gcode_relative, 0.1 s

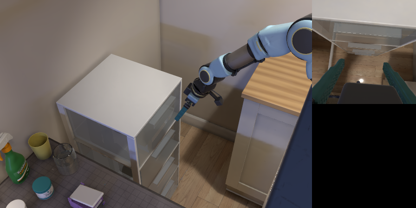R 765 -296 903, 41 1 -91, 0 -100 -1, 80. Camera 387 495 1796, 38 -60 -70, -86 -51 -3

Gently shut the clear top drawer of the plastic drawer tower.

M2
